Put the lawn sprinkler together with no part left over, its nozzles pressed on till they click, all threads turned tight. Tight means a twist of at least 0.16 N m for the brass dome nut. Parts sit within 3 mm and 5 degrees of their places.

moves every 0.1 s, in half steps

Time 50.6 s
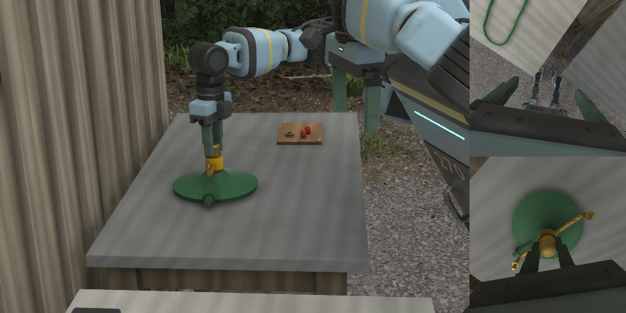C519 R480648675500600500549500587031e547595715 L543591550499600500473499596110e570556479

R500500500500604500500
R500500500500604500500
R500502500500604500500e500504502
R500502500500604500500
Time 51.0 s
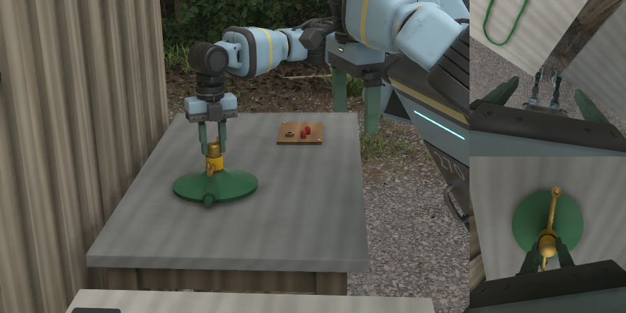C519 R480648675500600500598500517031e547595715 L543591550499600500473499596110e570556479

R500502500500604498500
R500502500500606498500
R500502500500602498500
R500500500500570498500
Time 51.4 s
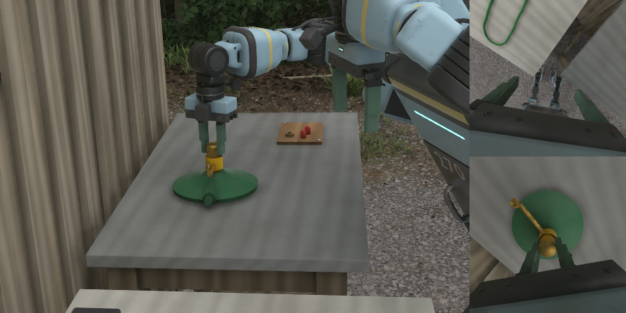C519 R480648675500600500588500452031e547594715 L543591550499600500473499596110e570556479

hold
R502500500500506498500
hold
hold
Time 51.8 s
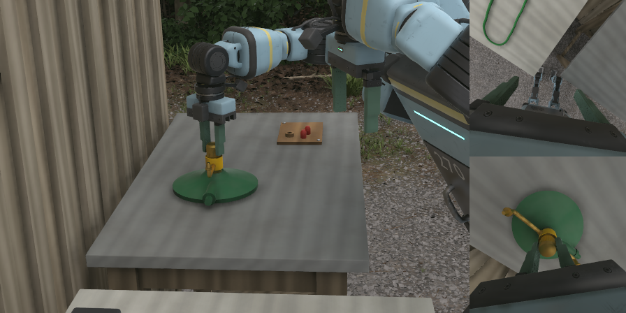C519 R480648675499600500575500434031e547594715 L543591550499600500473499596110e570556479

hold
hold
R500500500500500498510
R500500500500500498508
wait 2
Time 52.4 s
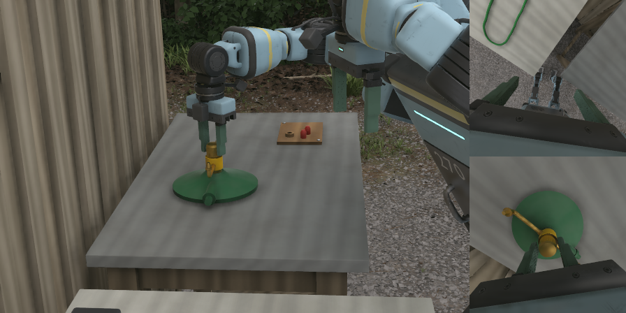C519 R480648675500600500575500434039e547594715 L543591550499600500473499596110e570556479

R500500500500482500500
R502500500500440500500e502508504
R500500500498404500500
R500500500498390500500
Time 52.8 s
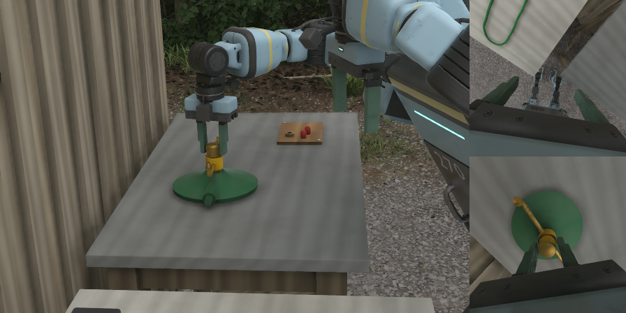C519 R481648675500600500591500458039e547595715 L543591550499600500473499596110e570556479

R500500500500388502500
R500500500500390502500
R500500500500390500500
R500500500500388500500e498506502
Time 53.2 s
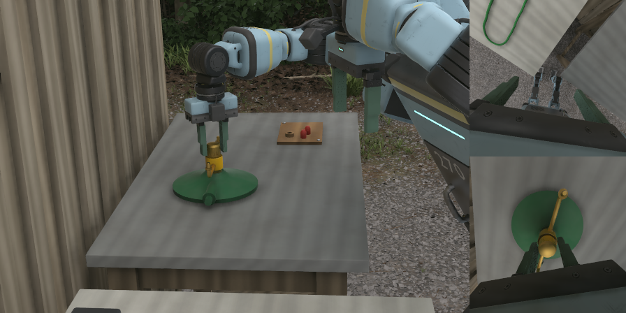C519 R481648675500600500588500548039e547594715 L543591550499600500473499596110e570556479

R500500500500388500500
R500500502500390500500
R498498500498406500500
R500500500500448500500
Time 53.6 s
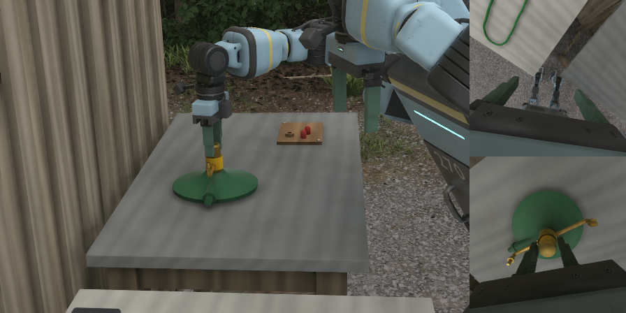C519 R480648676500600500535500594039e547595715 L543591550499600500473499596110e570556479

R500500500500484500500
hold
R500500500
R500500500500500500461
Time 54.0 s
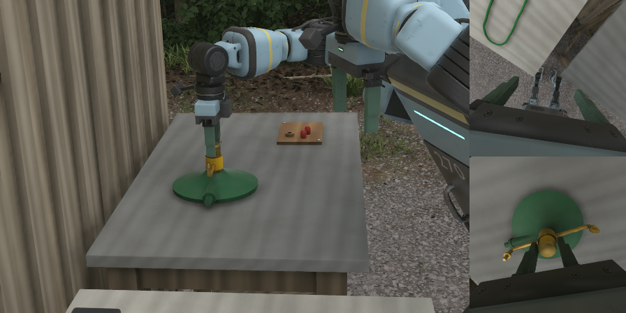C519 R480648676500600500521500598039e547595715 L543591550499600500473499596110e570556479

hold
R500500500
hold
R500500500500516500500
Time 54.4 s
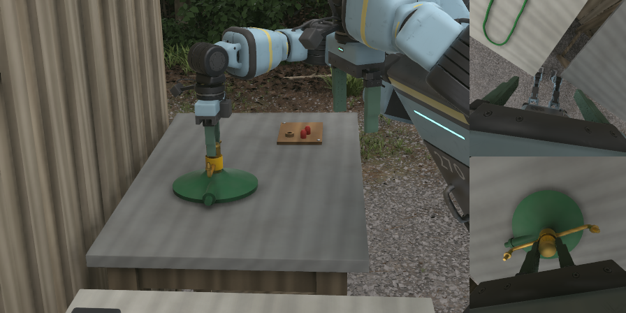C519 R480648675500600500521500598031e547595715 L543591550499600500473499596110e570556479

R500500500500554500500
R500500500502584500500
R500500500502596500500e498506502
R500500500500598498500
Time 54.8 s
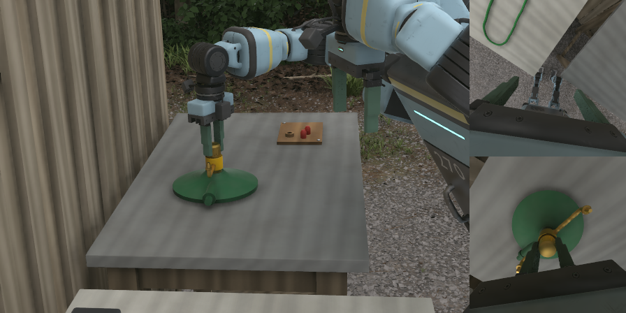C519 R480648675500600500567501574031e547595715 L543591550499600500473499596110e570556479

R500500500500598498500
R500500500502594498500
R500500500502582498500
R500500500502566498500
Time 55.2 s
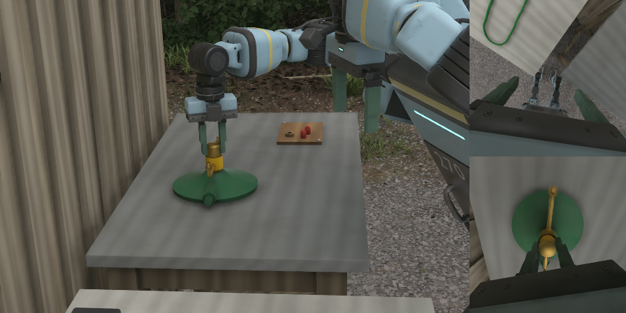C519 R480648675499600499599501515031e547595715 L543591550499600500473499596110e570556479

R500500500502550498500
R500500500500534498500
R500500500500524498500
R500500500500516500500
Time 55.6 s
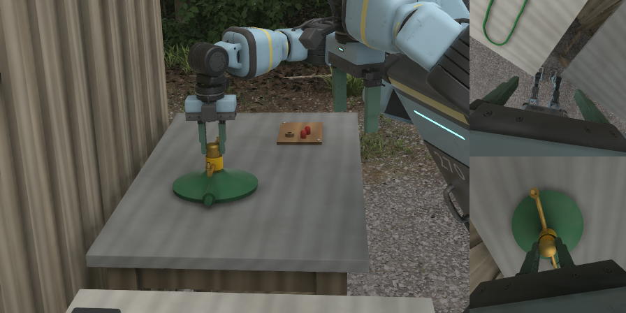C519 R480648675500600500599500487031e547594715 L543591550499600500473499596110e570556479

hold
hold
R500500500500502500511
hold
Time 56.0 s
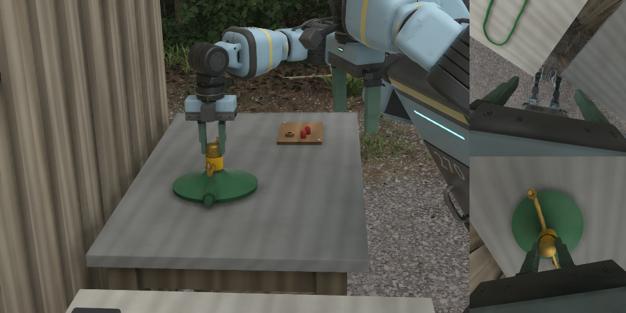C519 R480648675500600500599500485036e547594715 L543591550499600500473499596110e570556479

hold
hold
hold
R500484500
R502462502500498500500
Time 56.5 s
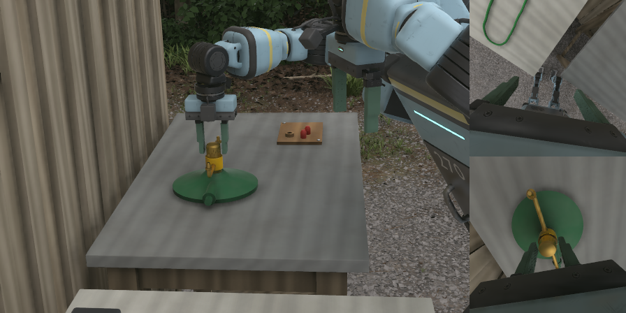C519 R480647675500600500599500484042e547594715 L543591550499600500473499596110e570556479

R520458526500494500500
R541468556500490498500
R557482576500488498500
R563494582500488500500
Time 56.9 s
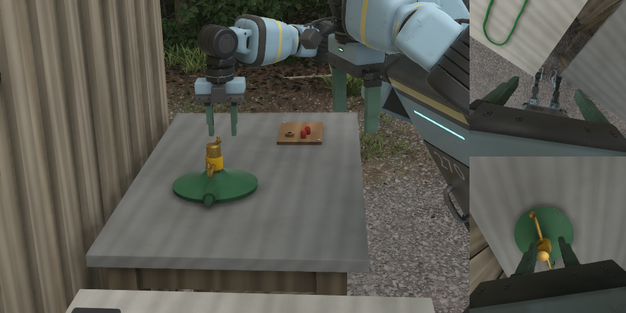C519 R486640683500600500599500489042e556597720 L543591550499600500473499596110e570556479

R564500586500488500500
R564500586500486500500e580538528
R562500584500484500500e578532521
R564500584500484498500
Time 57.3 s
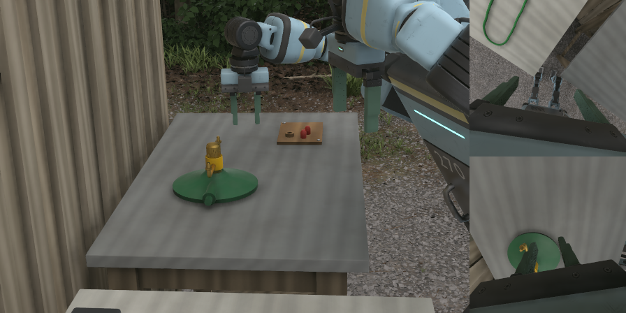C519 R502639704499600499600501501042e573605726 L543591550499600500473499596110e570556479

R564502584500484498500
R562502584500484500500e572524507
R562506586500484500500e570506505
R562510586502484500500e568494502
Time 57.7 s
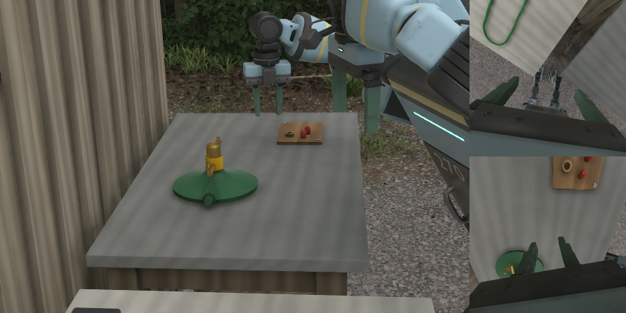C519 R514640720500600499599500512042e589610728 L543592550499600500473499596110e570557479

R560514584502484500500e564500498
R561518582500486500500e559506496
R559530580500486500500
R557542578500488500500
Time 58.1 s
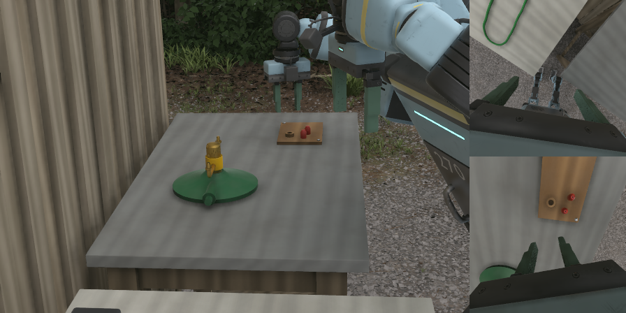C519 R528643738500600499597501523042e602610727 L543591550499600500473499596110e570557479

R544552560500488500500
R532558541502490500500
R516548522502494500500
R505534507
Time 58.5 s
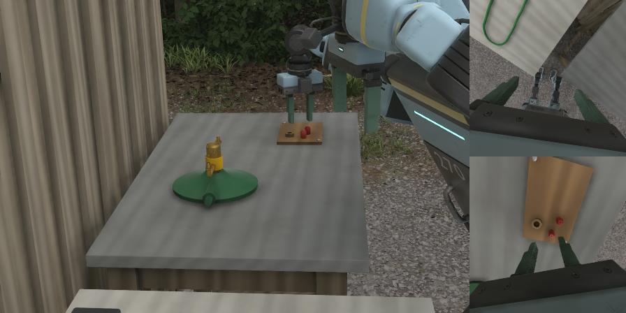C519 R537655750500600500595500530042e609613725 L543591550499600500473499596110e570557479

R500518500
R500506500
hold
hold
R504506502500500500484
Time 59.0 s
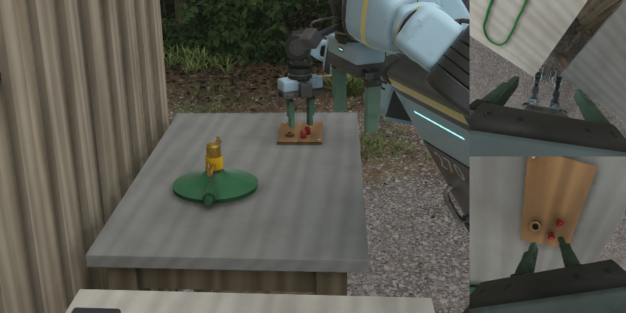C519 R537658751500600500595500531042e609614725 L543591550499600500473499596110e570557479

R509512507
R509512507
R508510505
R504518502
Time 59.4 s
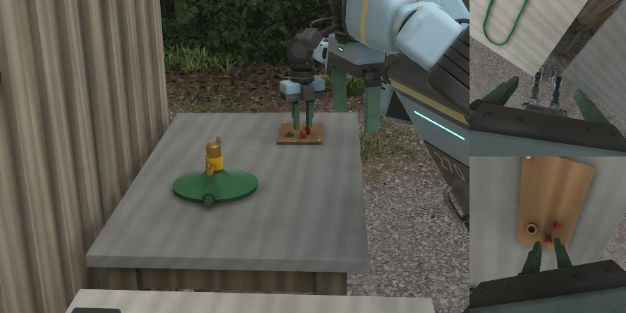C519 R539660752500600500595500531026e610615724 L543591550499600500473499596110e570557479

R502528500
R500528500
R500520500
R500510500
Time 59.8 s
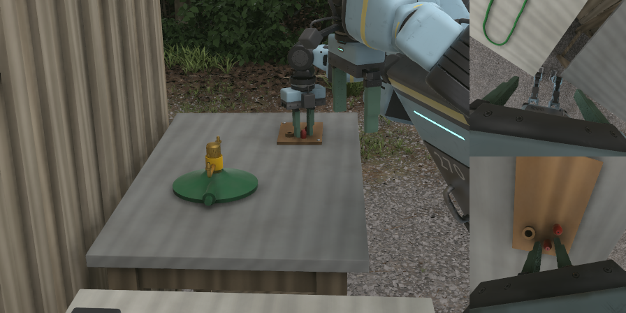C519 R539666752500600500595500531026e611616724 L543591550499600500473499596110e570557479

R500504500
hold
hold
R500500500500500500474
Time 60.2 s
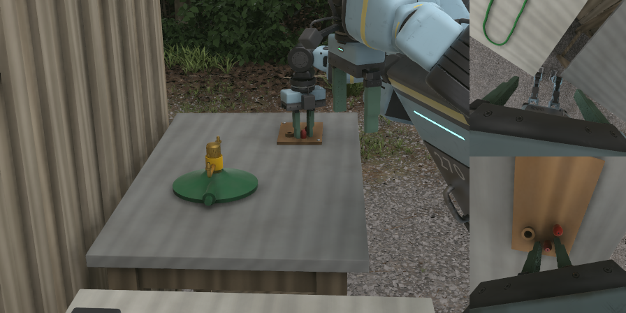C519 R539666752500600500595500531026e611616724 L543591550499600500473499596110e570557479

hold
hold
hold
R500496500
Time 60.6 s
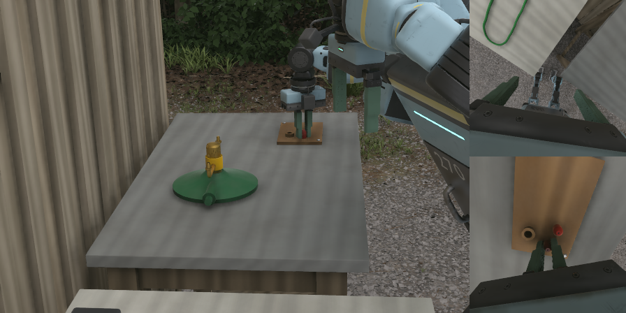C519 R539666752500600500595500531015e611616724 L543591550499600500473499596110e570557479

R500478500
R498456500
R491432491e487478507
R480416480
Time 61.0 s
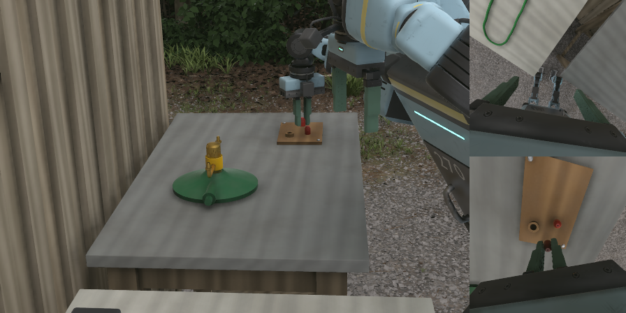C519 R538657751500600500595500531015e610614725 L543591550499600500473500596110e570556479

R463416464
R448428451500500498500
R437446440
R432462433
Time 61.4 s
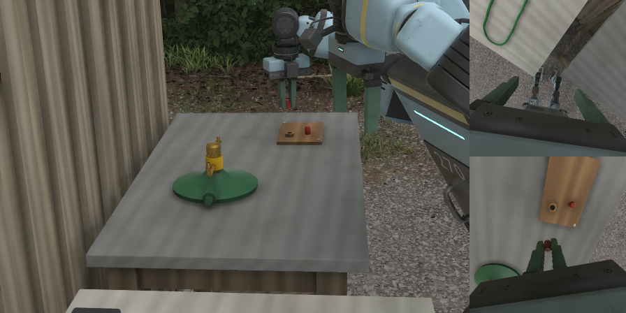C519 R526641739500600500595500531015e600610727 L543591550499600500473500596110e570556479

R428474431
R426484429
R425490427
R425496427
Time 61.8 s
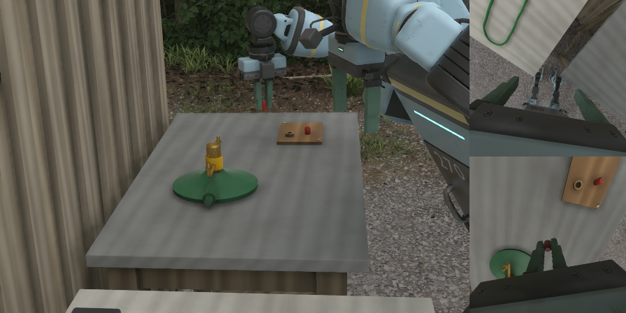C519 R512637726500600500595500531015e585607728 L543591550499600500473500596110e570556479

R425498427
R425500427
R426500429
R428500431
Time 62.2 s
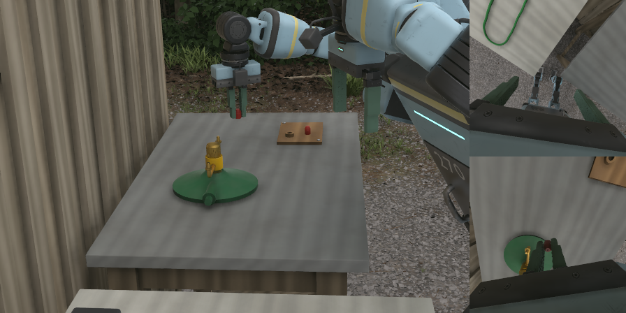C519 R493637708500600500595500531015e568602725 L543591550499600500473500596110e570556479

R436502438
R445504447
R463508464
R482510480
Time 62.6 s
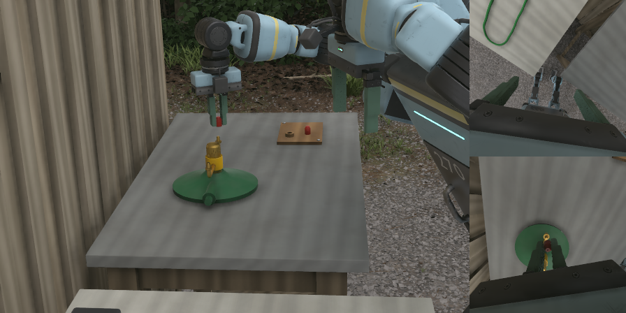C519 R483638698500600500595500531015e556597720 L543591550499600500473500596110e570556479

R493508493
R498506500
hold
hold
hold
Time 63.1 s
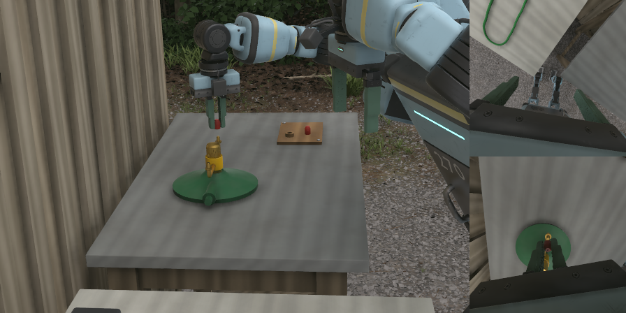C519 R483640698500600500595500531015e555597720 L543591550499600500473499596110e570556479

R502514500
R502530498
R500532500
R500526500
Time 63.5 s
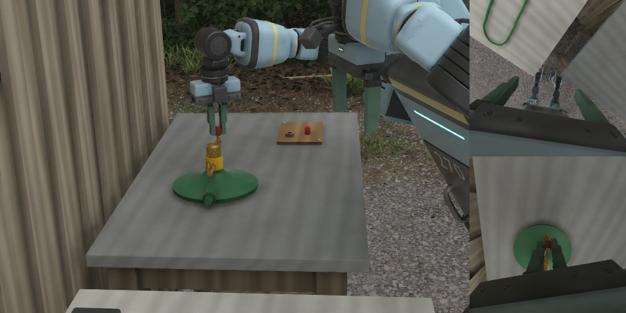C519 R483644698500600500595500531015e556598720 L543591550499600500473499596110e570556479

R500522500498500500500
R500520498
R500524498496500500500
R500530498
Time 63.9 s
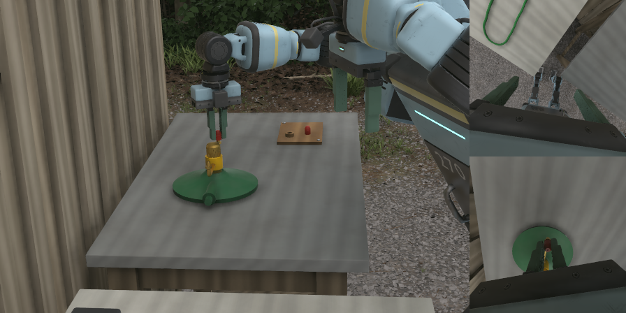C519 R483647698499600499595501531015e556599721 L543591550499600500473499596110e570556479

R502534498
R502536498
hold
R500526498
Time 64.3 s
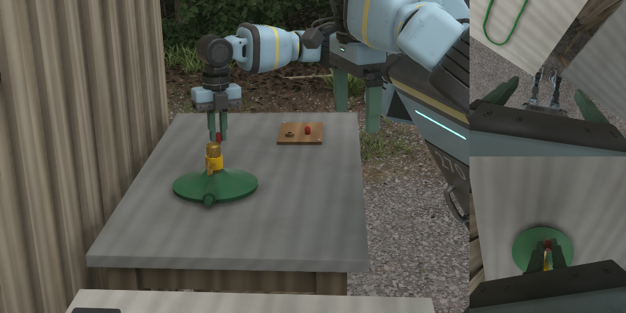C519 R483648698499600499595502531015e557599721 L543591550499600500473499596110e570556479

R500514498
R500500498502500496500
R500492496504500498500
R500486496506500499500
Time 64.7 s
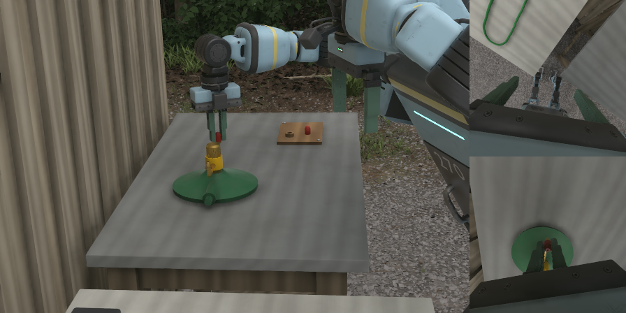C519 R483647698500600500595500531015e556599720 L543591550499600500473500596110e570557479

hold
hold
R500494498
R500500500
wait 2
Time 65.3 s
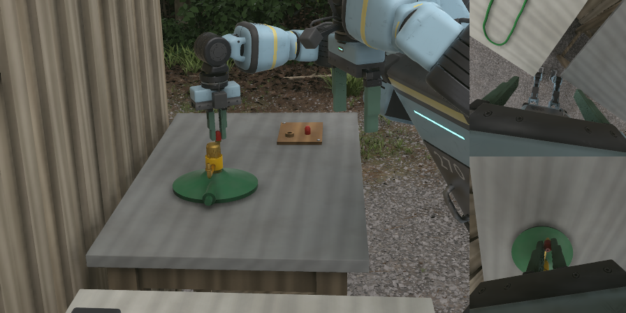C519 R483647698500600502595499531015e556598720 L543591550499600500473499596110e570556479

hold
R500500500500500500511
hold
hold
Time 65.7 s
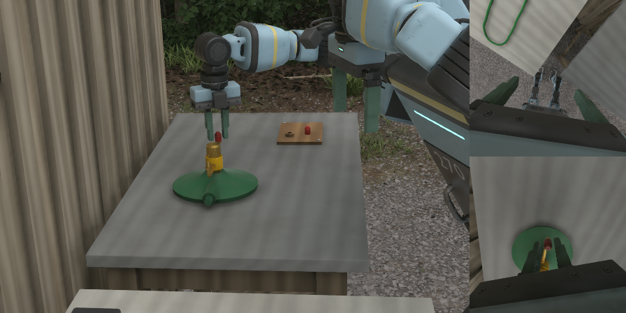C519 R483647698500600502595499531026e556598720 L543591550499600500473499596110e570556479

hold
R500498500
R502480500
R504458502
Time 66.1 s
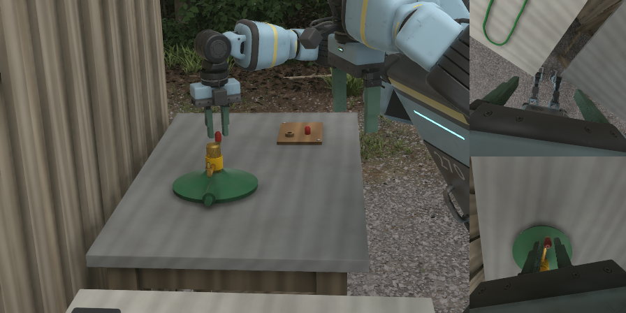C519 R483644698500600502595499531026e556598720 L543591550499600500473500596110e570556479

R528458527
R555472557
R571488577
R577496582
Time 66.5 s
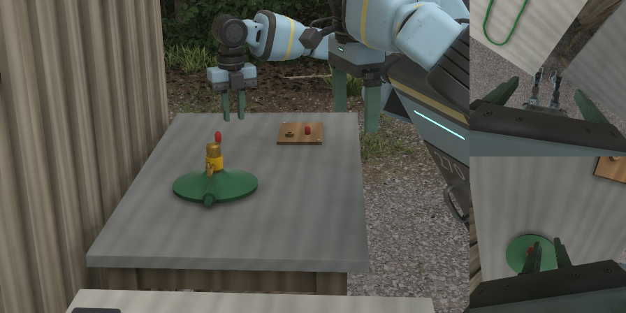C519 R495638710500600502595499531026e566601724 L543591550499600500473499596110e570556479

R577500580500500500500
R575500577e575532513
R575502579e573526509
R577504580498500500500e572516507
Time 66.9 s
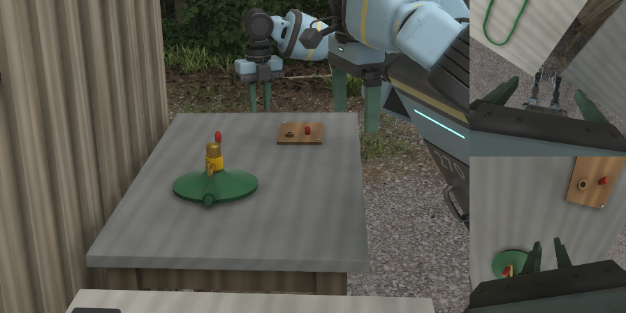C519 R512639727500600501595500531026e583608727 L543591550499600500473499596110e570556479

R577506580e572510503
R575506579e570496501
R573512579e566490498
R575522577e565500494
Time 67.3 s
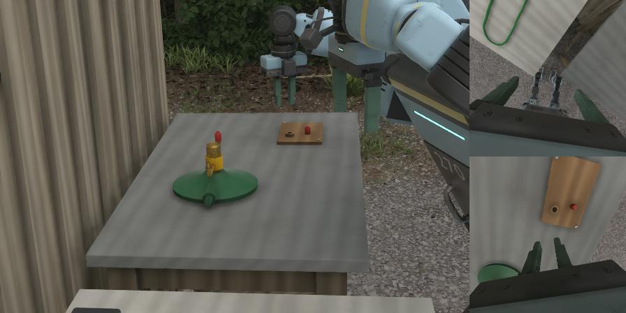C519 R526640742500600501595500531026e598609727 L543591550499600500473499596110e570557479

R571532575500500500500
R568544571
R553558555
R535564537500500500500
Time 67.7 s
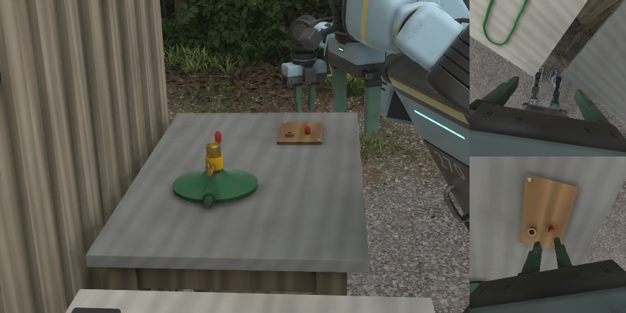C519 R541651758500600500595500531026e609612725 L543591550499600500473499596110e570556479

R516554520
R505538507
R502520500500500500500
hold
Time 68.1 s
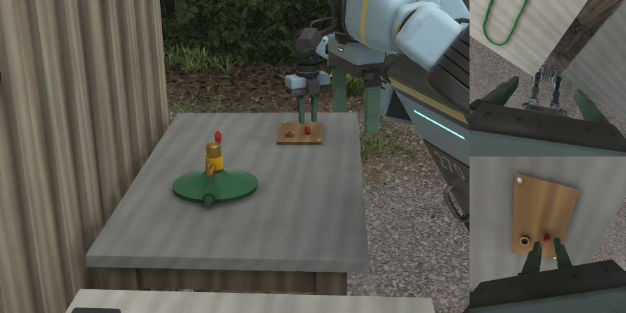C519 R543658760500600500595500531026e611614725 L543591550499600500473499596110e570556479

hold
hold
R498518502
R498536502
R498538502
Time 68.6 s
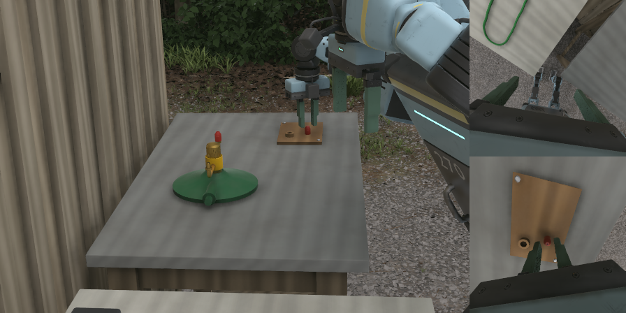C519 R543662760500600500595500531026e611615724 L543591550499600500473499596110e570556479

R498528502e500502500
R500514500e502496500
hold
R500500500
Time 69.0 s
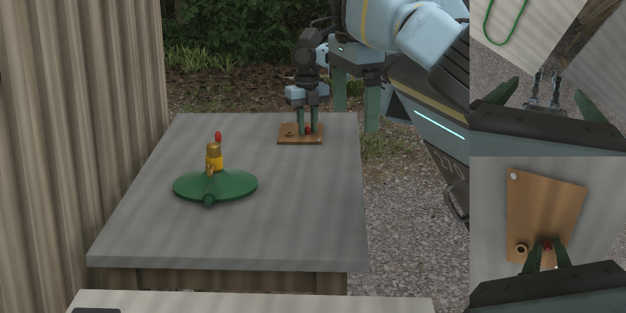C519 R543666760500600500595500531026e611615724 L543591550499600500473499596110e570556479

hold
R500500500500500500474
hold
hold
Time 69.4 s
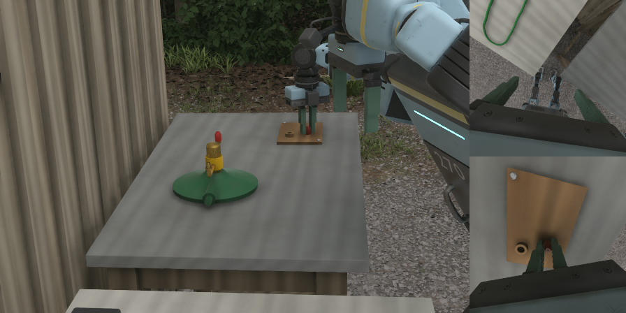C519 R543666760500600500595500531015e611615724 L543591550499600500473499596110e570556479

hold
R500496500
R498476500
R496452496
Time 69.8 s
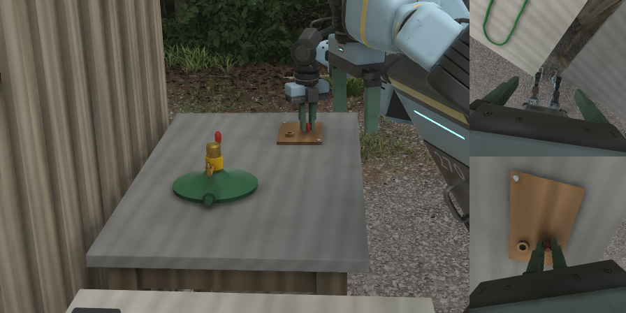C519 R543664760500600500595500531015e611614724 L543591550499600500473500596110e570556479

R488430479
R478418460
R465424440
R455438423
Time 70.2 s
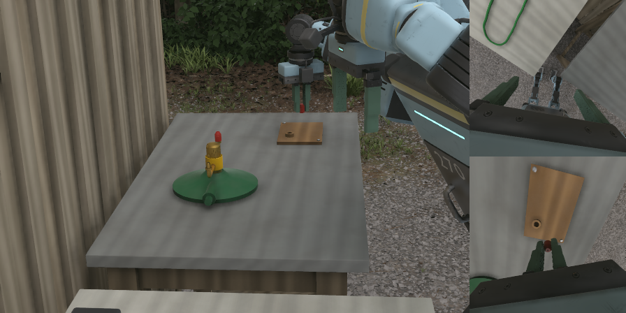C519 R537646750500600500595500531015e608612725 L543591550499600500473500596110e570556479

R448454413
R446466409e459484508
R445476406
R445482404
